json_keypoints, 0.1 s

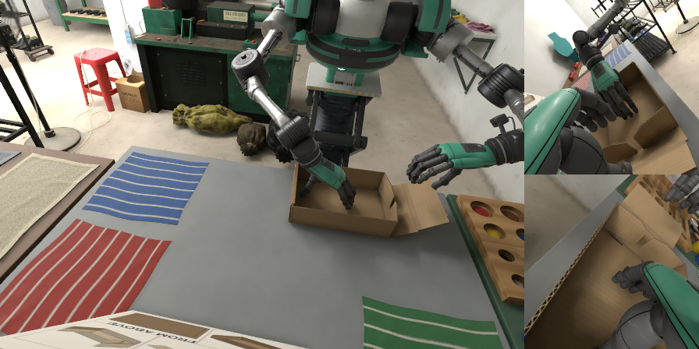R 572 -38 815, 1 2 -100, -4 100 2, 96, tips 15 -12 123, 21 106 124, 4 107 125, -13 107 122, -28 101 104. L 564 180 920, 2 -34 -94, -3 94 -34, 55, tips 15 -12 124, 21 -82 125, 4 -82 125, -12 -82 122, -28 -84 109. Base. Camera 1157 -123 1357, -75 -12 -65, -19 98 5
{"right": {"points": [570.3, -40.1, 935.4, 574.1, -96.1, 814.5, 569.3, 19.7, 816.3], "thumb": [14.9, -12.4, 122.6], "index": [21.0, 106.1, 124.0], "middle": [3.9, 107.0, 124.8], "ring": [-12.7, 107.0, 121.6], "little": [-27.5, 101.3, 103.9]}, "left": {"points": [561.4, 220.4, 1032.6, 562.9, 214.8, 907.0, 565.5, 144.2, 932.7], "thumb": [15.0, -11.5, 124.2], "index": [21.1, -81.7, 125.0], "middle": [4.0, -81.6, 124.8], "ring": [-12.4, -82.4, 121.6], "little": [-28.1, -83.9, 108.7]}, "base": [0.0, 0.0, 0.000]}

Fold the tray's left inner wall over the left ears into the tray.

{"right": {"points": [571.1, -37.2, 926.5, 573.8, -97.1, 807.5, 569.2, 18.8, 805.5], "thumb": [14.9, -11.9, 122.7], "index": [21.1, 105.4, 124.0], "middle": [2.9, 107.1, 126.8], "ring": [-12.9, 107.1, 121.3], "little": [-28.3, 104.2, 101.8]}, "left": {"points": [563.3, 245.6, 1033.4, 563.6, 244.1, 907.7, 566.3, 172.8, 930.9], "thumb": [15.4, -12.2, 124.0], "index": [21.1, -81.2, 125.1], "little": [-28.0, -84.0, 108.7]}, "base": [0.1, 0.0, 0.000]}
